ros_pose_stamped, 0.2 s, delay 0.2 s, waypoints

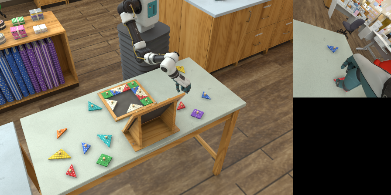R 592 -226 84, 0 0 -100, 82 58 0, 22, tips 15 21 124, 15 73 126, 7 44 74, -10 40 66, -21 39 59. Base. Camera 1375 -1219 1182, -55 48 -68, 67 74 -2
pose: {position: {x: 0.5917, y: -0.2261, z: 0.0841}, orientation: {x: -0.459, y: -0.888, z: 0.002, w: 0.001}}
gripper: {position: 0.0225}
thumb: {thumb_x: 0.0150, thumb_y: 0.0210, thumb_z: 0.1244}
index: {index_x: 0.0152, index_y: 0.0728, index_z: 0.1255}
middle: {middle_x: 0.0066, middle_y: 0.0440, middle_z: 0.0741}
ring: {ring_x: -0.0101, ring_y: 0.0401, ring_z: 0.0663}
little: {little_x: -0.0211, little_y: 0.0395, little_z: 0.0594}
base: {forward: 0.0000, left: 0.0000, turn_left: 0.000}

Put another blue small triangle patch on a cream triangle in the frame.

pose: {position: {x: 0.6207, y: -0.1765, z: 0.0803}, orientation: {x: -0.447, y: -0.894, z: 0.002, w: 0.002}}
gripper: {position: 0.0230}
thumb: {thumb_x: 0.0149, thumb_y: 0.0206, thumb_z: 0.1244}
index: {index_x: 0.0150, index_y: 0.0734, index_z: 0.1258}
middle: {middle_x: 0.0066, middle_y: 0.0442, middle_z: 0.0733}
ring: {ring_x: -0.0101, ring_y: 0.0401, ring_z: 0.0662}
little: {little_x: -0.0217, little_y: 0.0393, little_z: 0.0587}
base: {forward: -0.0003, left: 0.0004, turn_left: 0.000}
